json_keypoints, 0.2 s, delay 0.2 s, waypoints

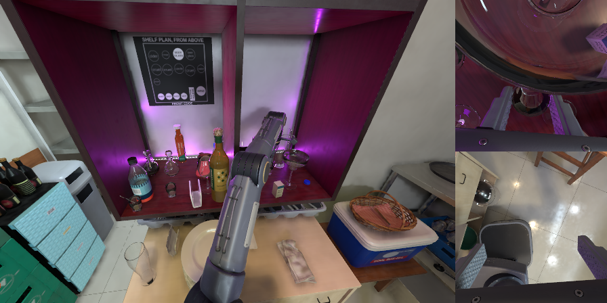R 334 -270 504, 17 0 -99, 0 -100 1, 110. L 532 510 400, 1 0 -100, -86 -51 -1, 43. Base. Head 58 30. Camera 21 77 840, 46 73 -50, 84 -54 0
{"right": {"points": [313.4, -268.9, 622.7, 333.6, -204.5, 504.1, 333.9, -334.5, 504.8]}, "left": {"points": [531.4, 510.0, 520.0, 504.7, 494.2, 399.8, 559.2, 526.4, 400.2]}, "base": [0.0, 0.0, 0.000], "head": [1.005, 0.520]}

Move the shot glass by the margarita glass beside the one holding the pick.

{"right": {"points": [314.5, -269.8, 623.0, 333.1, -204.9, 504.3, 333.5, -334.9, 504.6]}, "left": {"points": [517.9, 493.0, 559.4, 495.2, 479.5, 439.3, 541.8, 506.7, 439.6]}, "head": [0.990, 0.515]}
